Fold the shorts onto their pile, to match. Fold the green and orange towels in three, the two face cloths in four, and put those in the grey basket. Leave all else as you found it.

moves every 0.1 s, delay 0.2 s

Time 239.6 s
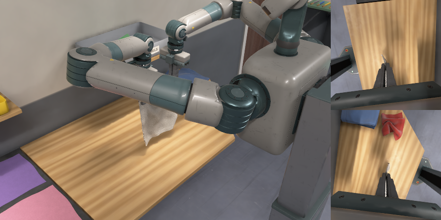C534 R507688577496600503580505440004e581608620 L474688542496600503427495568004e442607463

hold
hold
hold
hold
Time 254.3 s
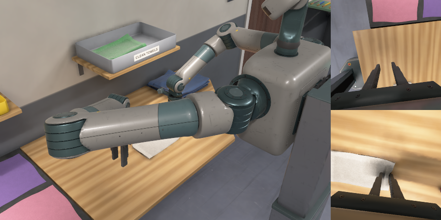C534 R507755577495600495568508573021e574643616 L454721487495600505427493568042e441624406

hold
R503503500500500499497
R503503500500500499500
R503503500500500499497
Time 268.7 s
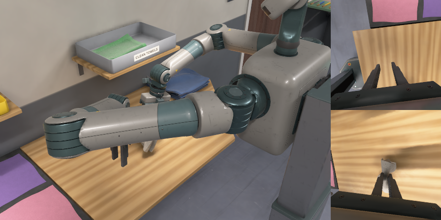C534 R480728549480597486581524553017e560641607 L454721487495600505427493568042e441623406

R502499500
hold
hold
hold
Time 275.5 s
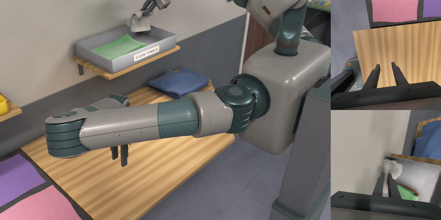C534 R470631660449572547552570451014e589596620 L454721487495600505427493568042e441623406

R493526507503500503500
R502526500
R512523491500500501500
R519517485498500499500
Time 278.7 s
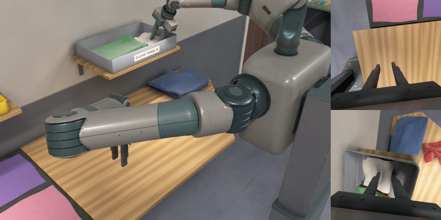C534 R485663645466589531564546439042e594606624 L454721487495600505427493568042e441623406

R514460489
R515454487500500499500
R516451487499500499500
R516455487
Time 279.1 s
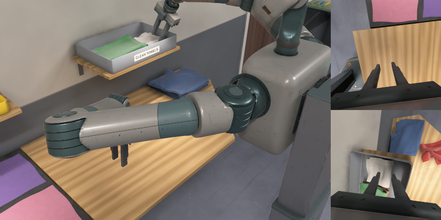C534 R488654642466589531564547439042e597602624 L454721487495600505427493568042e441623406

R513469491499500499500
R508484495
hold
hold
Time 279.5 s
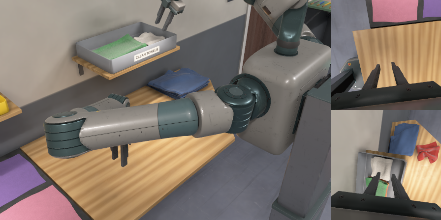C534 R493639638466589531565546439042e599594623 L454721487495600505427493568042e441623406

hold
hold
R499504502498500498503
R497509506495500495507
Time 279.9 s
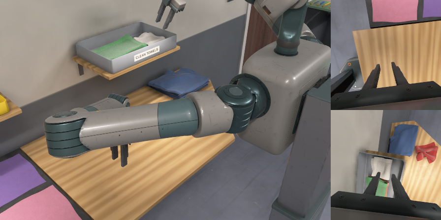C534 R493638638467589530565545439042e599593623 L454721487495600504427493568042e441623406

R493516511492500490500
R490521514489500487504
R490523514488500485500
R491525512488500486500
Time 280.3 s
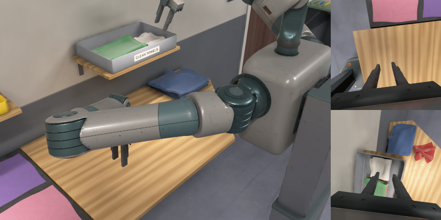C534 R492640639471592526567539437049e595594622 L454721487494600505427493568042e441623406

R493528509491500490500
R494532507495500494500
R497536505
R499537502
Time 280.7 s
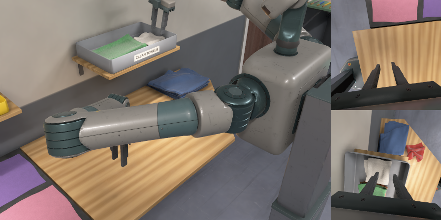C534 R488649644487598512572518433053e580598617 L454721487495600504427493568042e441623406

R501534501
R502528500
R502519500
R502513499
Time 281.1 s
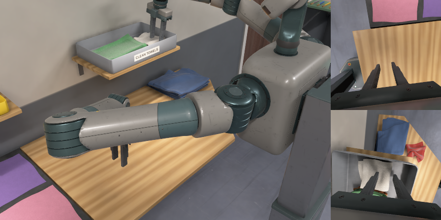C534 R487661645489599510572515433053e577605617 L454721487495600505427493568042e441623406

R502508500
hold
hold
hold
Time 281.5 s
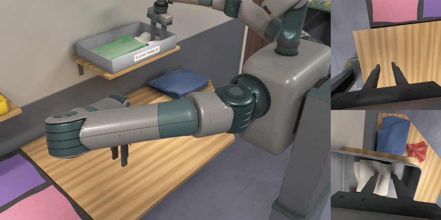C534 R487666645488599511572516433053e578607618 L454721487495600505427493568042e441623406

hold
R500504501499500499497
R499504502
R499503503499500499497
R498503503
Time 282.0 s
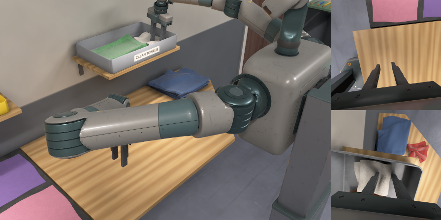C534 R487666646488599511572517433050e578607618 L454721487495600505427493568042e441623406

R498503503499500499497
R497504504
R498504504499500499497
R498504504
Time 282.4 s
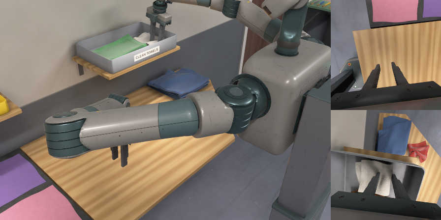C534 R486666646488599511572516433044e576607617 L454721487495600505427493568042e441623406

R498503504499500500497
R498503504
R498503504500500499497
R498504503500500499500
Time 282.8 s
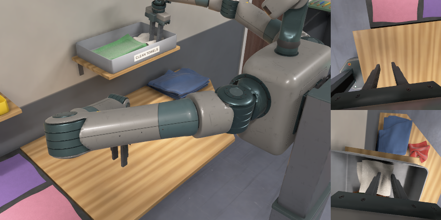C534 R484665648488599510572516433038e574608616 L454721487495600505427493568042e441623406

R500504502500500499497
hold
R502504501499500500497
hold
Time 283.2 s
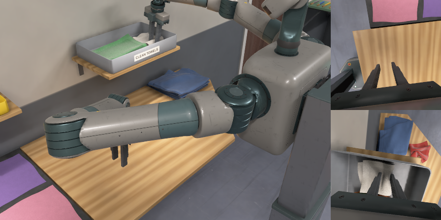C534 R483665649488599511572516433032e572608615 L454721487495600505427493568042e441623406

R502504500499500499497
hold
R503504500500500499497
hold
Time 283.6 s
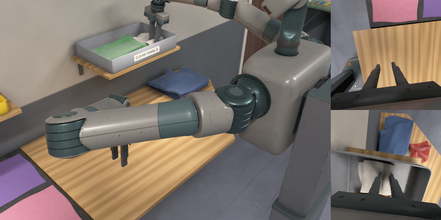C534 R483665649488599511572516432028e572608615 L454721487495600505427493568042e441623406

R503504500499500499497
R503504500499500499500
R503504500499500499497
hold
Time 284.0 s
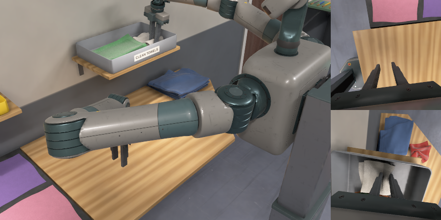C534 R483665649488599511572516433024e572607615 L454721487495600505427493568042e441623406

R503504500499500499497
hold
R503504500499500499497
hold
R503505500500500499497
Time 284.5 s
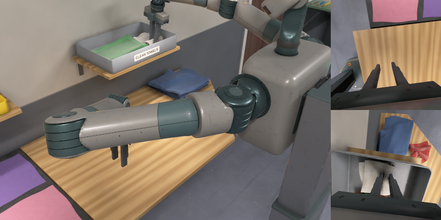C534 R483665649488599511572516432022e572607615 L454721487495600505427493568042e441623406

hold
R504505500499500499497
hold
R504505500499500499497
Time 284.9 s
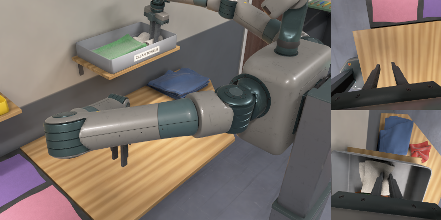C534 R483665649488599511572516432019e572607615 L454721487495600505427493568042e441623406

R503504500500500499500
R502501500503500501497
R501497501506499502500
R499490502512499505497
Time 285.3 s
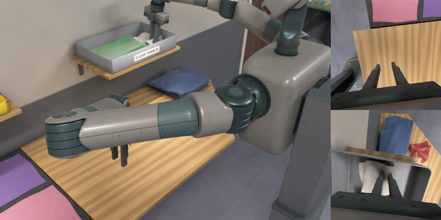C534 R483665649488599511572517432018e572607615 L454721487495600505427493568042e441623406

R497484503516499507497e515485506
R494478503518499509497
R492475502519498509497
R490474503519498510497
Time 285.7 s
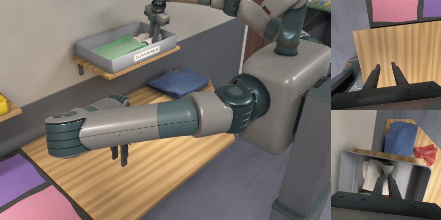C534 R482662650483595525571530436015e577605617 L454721487495600504427493568042e441623406

R489473504519497511500
R487474505518497511497
R487474505517496511500
R488477505515496509497
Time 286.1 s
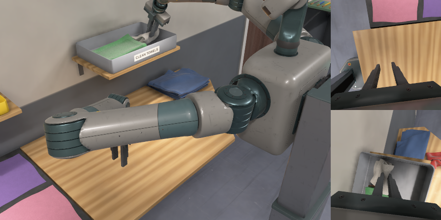C534 R478654651472585545568551447014e582599618 L454721487495600505427493568042e441623406

R490480505513497508500
R493485504510498506500
R495490502507498504500
hold
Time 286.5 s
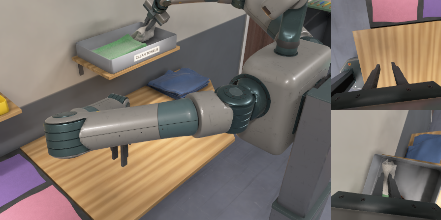C534 R474646653462573558565565460014e585597618 L454721487495600505427493568042e441623406

R500497501
hold
hold
hold
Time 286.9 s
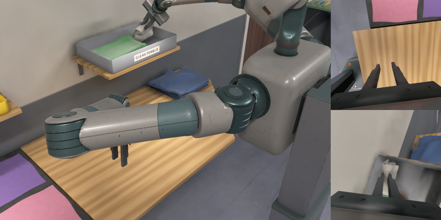C534 R472645654460569560564568464014e585596618 L454721487495600505427493568042e441623406

R502499499
hold
R503499499
R506499497501500501500
R510499493502500501500
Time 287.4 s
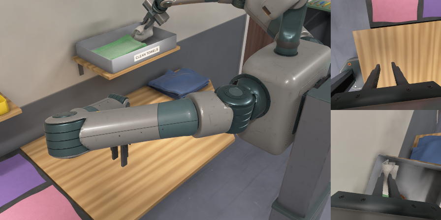C534 R472645653460569560564568464014e585596618 L454721487495600505427493568042e441623406

R512499491
R513500490502500500500
R513502491
R512503491
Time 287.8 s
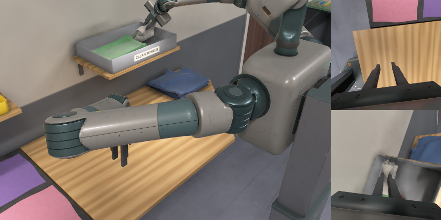C534 R475645651460568561563569465014e587596619 L454721487495600505427493568042e441623406

hold
hold
hold
hold
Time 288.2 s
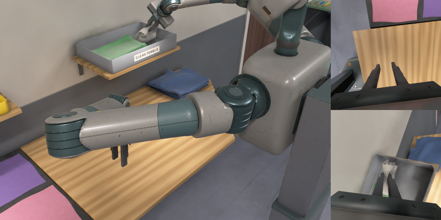C534 R478646649460567562564569466014e589596620 L454721487495600505427493568042e441623406

hold
hold
hold
hold
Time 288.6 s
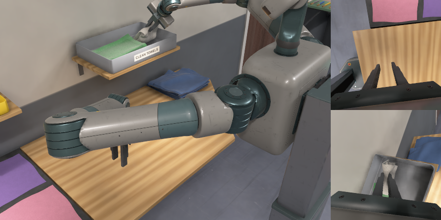C534 R478646649460568562564569466014e589596620 L454721487495600505427493568042e441623406

hold
R504502498499500500500
R507505495498500500500
R510510493496501499500
R512514492494501499500
R512517494491501498500
R512520495489501498500
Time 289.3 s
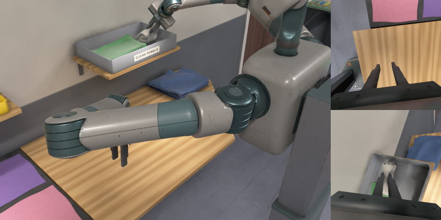C534 R480648647461570560564568463014e590596621 L454721487495600505427493568042e441623406

R511521497487502497500
R510521499486502497500
R508520500485502497500
R507520501484501498500
